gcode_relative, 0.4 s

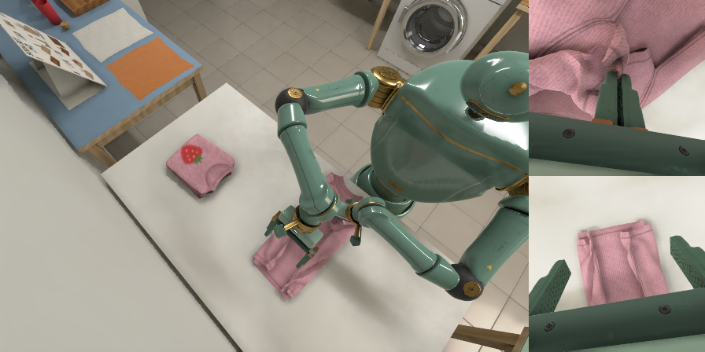R 646 -130 218, 50 0 -87, -1 -100 0, 110. L 408 -92 50, 1 -36 -93, 46 -83 33, 3. Base. Camera 756 -76 948, -28 -31 -91, -70 71 -2

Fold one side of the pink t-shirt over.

T1 G91 G1 X0.0 Y0.0 Z0.0 A0.0 B0.0 C0.0 S109.9
T2 G91 G1 X-1.3 Y-5.1 Z9.3 A7.8 B0.8 C3.5 S0.0
